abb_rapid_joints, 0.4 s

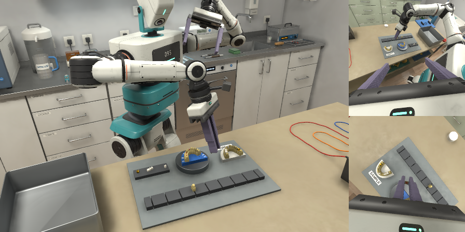R joints 118 55 -115 106 -87 72 45, 515 -270 111, 29 2 -96, 10 -100 1, 14. L joints 90 44 -29 132 -64 89 49, 280 57 347, 20 -71 -68, -79 -53 31, 128. Torso joints 355. Camera 812 -907 594, -51 72 -46, 83 56 -4
T_ROB_R: MoveAbsJ [118.4,54.5,-115.1,106.5,-86.9,72.3,44.5], vmax, fine, tool0;
T_ROB_R: g_MoveTo 14.2;
T_ROB_L: MoveAbsJ [89.5,44.3,-28.9,131.8,-63.8,88.7,49.4], vmax, fine, tool0;
T_ROB_L: g_MoveTo 128.0;
Set_torso [354.7];

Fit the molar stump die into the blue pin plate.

T_ROB_R: MoveAbsJ [121.5,53.8,-117.4,115.0,-91.5,75.4,71.1], vmax, fine, tool0;
T_ROB_R: g_MoveTo 8.6;
T_ROB_L: MoveAbsJ [89.6,44.3,-28.9,131.8,-63.7,88.7,49.4], vmax, fine, tool0;
